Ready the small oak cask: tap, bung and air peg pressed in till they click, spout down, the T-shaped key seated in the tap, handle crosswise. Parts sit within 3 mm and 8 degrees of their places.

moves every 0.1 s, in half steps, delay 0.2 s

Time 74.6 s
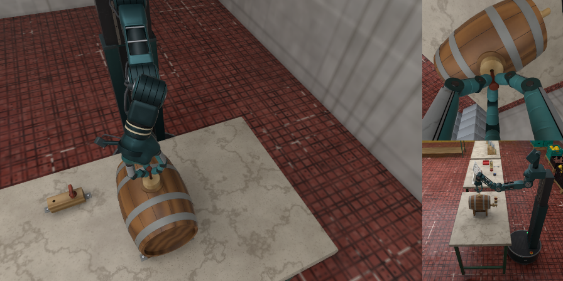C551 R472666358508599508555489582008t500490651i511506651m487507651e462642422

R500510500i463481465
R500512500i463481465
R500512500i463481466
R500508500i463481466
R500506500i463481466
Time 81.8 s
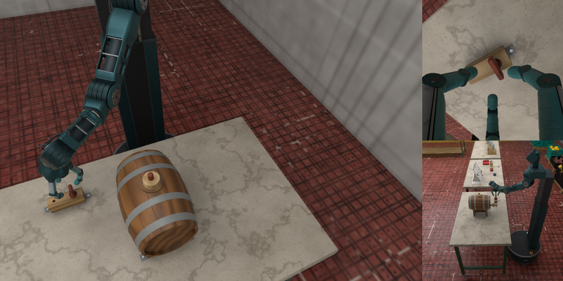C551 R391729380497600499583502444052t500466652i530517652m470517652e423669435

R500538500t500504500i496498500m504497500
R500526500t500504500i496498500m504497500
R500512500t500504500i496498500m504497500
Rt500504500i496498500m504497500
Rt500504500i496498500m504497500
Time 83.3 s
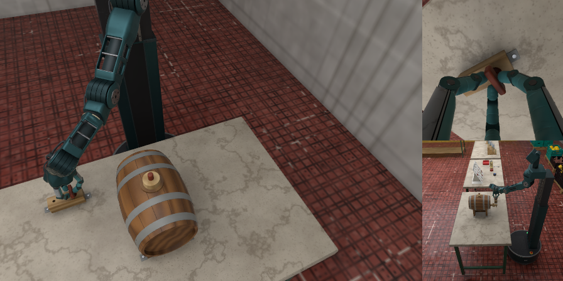C551 R391737380497600499583502444016t500484653i516509653m488507653e423668434

Rt500506500
Rt500501499m501499499
Rt500506496i490494495m509495495
Rt500511493i483490491m516491491
Rt500515491i478488487m519489488
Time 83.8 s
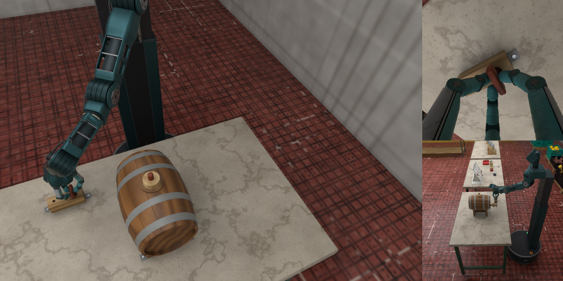C551 R391737380497600499583502444012t500489652i517510652m489506651e423668434

R500496500t500512493m514492491
R500480500t500510495m513493492
R500460500t500510494i479488488m514492490
R500446500
R504442500500498498500
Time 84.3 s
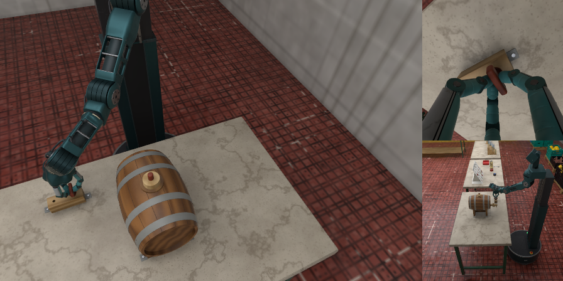C551 R391733380497600499583502444006t500493650i517510652m494504649e423669435

R516450496498488494500
R528460494496476492500
R534470499494470494500
R532474504494468494500
R526474508494466496500
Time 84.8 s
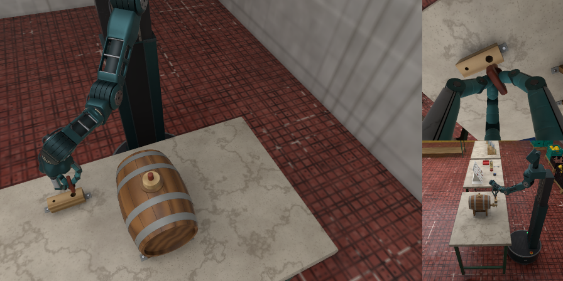C551 R396720380502600495590497457006t500493650i517510652m494504649e425673438

R520472510492464498500
R518472516492464500500
R516470520494466504500
R516468524494466506500
R518468526496466508500
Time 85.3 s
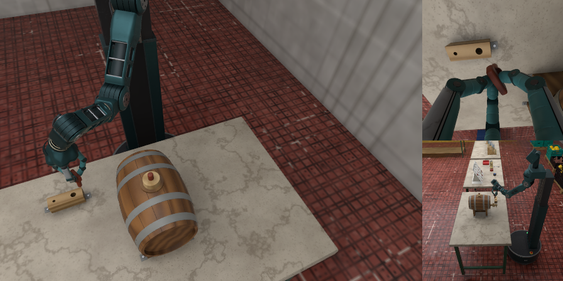C551 R402712383505599490599494489006t500493650i517510652m494504649e428682446

R520468528496466508500
R524468526496466508500
R528468526496466508500
R532470526498468508500
R540474525498466508500
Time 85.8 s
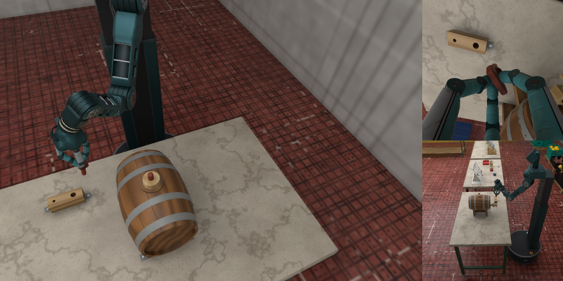C551 R408702391500599486597503525006t500493650i517510652m494504649e432688453

R548476521498466508500
R554478519498466506500
R560482515500466504500
R568488513502464502500
R574490511502464500500
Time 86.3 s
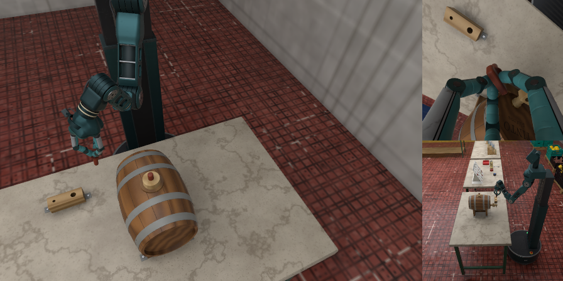C551 R421697396499599484585510552006t500493650i517510652m494504649e438691458

R580494509502466498500
R584498509504466498500
R586502509506468496500
R578504509506470494500
R558506509504478496500
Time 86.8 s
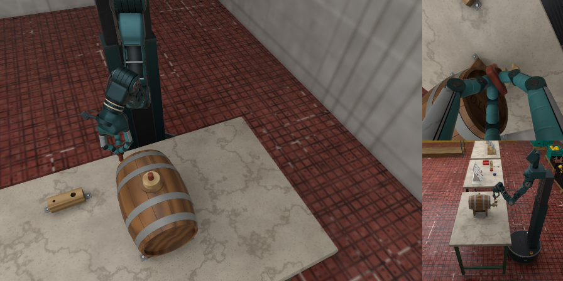C551 R443696399504599487564507577006t500493650i517510652m494504649e446692460

R538508507502488496500
R518506502502494498500
hold
hold
R500500500
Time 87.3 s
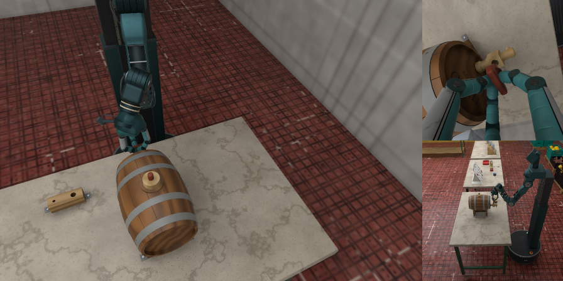C551 R453697400507599491554504584006t500493650i517510652m494504649e449692461

R500504502498504498500
R498510504498506498500
R496512502
R498510500500502500500
R500510500
R500512500
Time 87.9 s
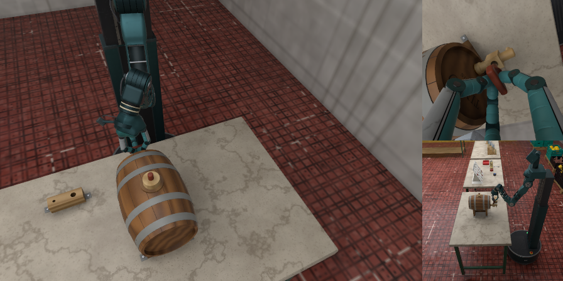C551 R452699401508599490557504582006t500493650i517510652m494504649e448693463

R502514498
R502514496
R502516494
R504516494
R504518492
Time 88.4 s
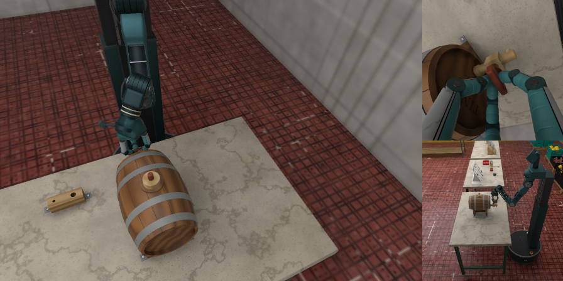C551 R453703400508599490557504582006t500493650i517510652m494504649e448694465

R504518492
R504516494
R502514496
R502512496
R502508496
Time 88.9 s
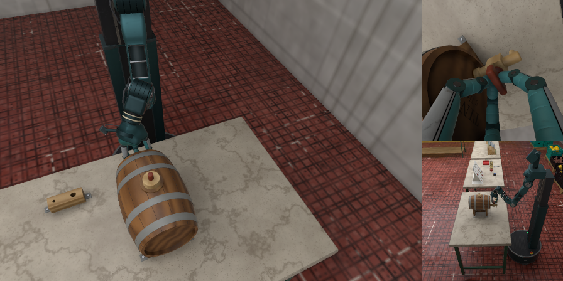C551 R453707399508599490557504582006t500493650i517510652m494504649e448695467

R500504498
hold
hold
R500500500494500498500t500508496i484491492m511494493
R500500500490500496500t500503499i494497498m504498498
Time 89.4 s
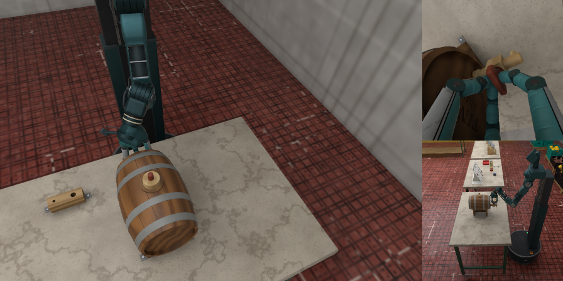C551 R453709399508599490557504582006t500493650i517510652m494504649e448695467

R500500500490500494500t500499500i500500501m499500500
R500500500490500494500i501500500m499501500
Rt500498499i500500499m498501499
Rt500498500i501500499m498501500
Rt500492500i504502499m493504500
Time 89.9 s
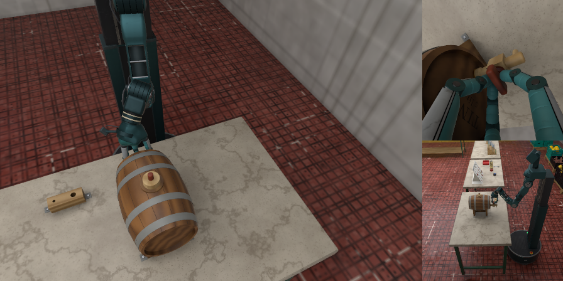C551 R453708399512598483557508582010t500491650i519511653m492505650e446697471

Rt500488502i505503500m490506502
Ri504502500
R498492502t500493501i503502500m493504502
R496474506t500491501i506504500m491505502
R494456508498500500500t500486500i510506500m488507501
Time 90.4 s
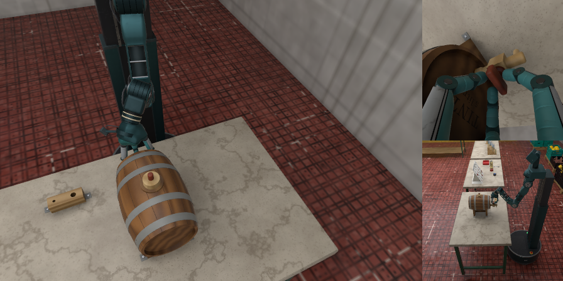C551 R453708399512598483557508582029t500479652i524514652m483510651e446697471

R492444510t500483500i514508500m485509500
R478440512496504502500t500482500i516509500m484509500
R450446509488510508500t500484500i514508500m485509500
R428448501480516510500i508505500
R422444485478520508500i502501500
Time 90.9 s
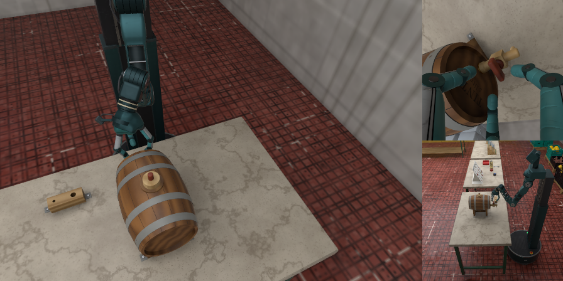C551 R447694401509597477560514579076t500454652i543525652m462522652e446695465

R429438467478520506500i498499500
R443432451482516502500i498499500
R459428443486510500500
R473428444490506498500
R483434452494504496500
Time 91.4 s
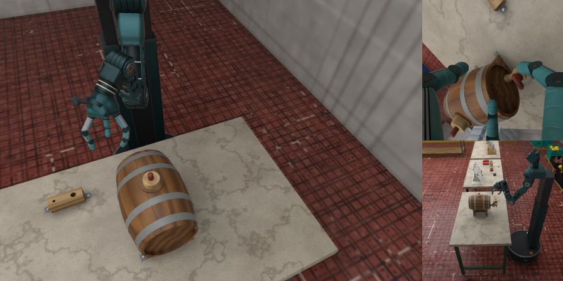C551 R430678393501592460570528566084t500449652i544525652m457525652e441688454

R488448468496500498500
R492466484
R498486494
hold
hold
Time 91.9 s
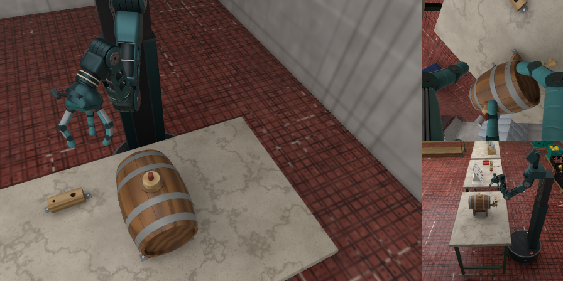C551 R426664383502590456571530564084t500449652i544525652m456525652e439679442

R500500500
hold
hold
hold
hold
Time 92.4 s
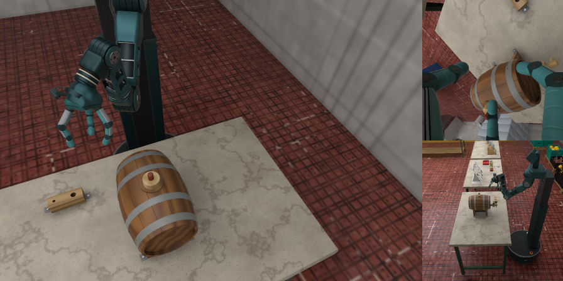C551 R427664383502590456571530564084t500449652i544525652m456525652e439680442

hold
hold
hold
hold
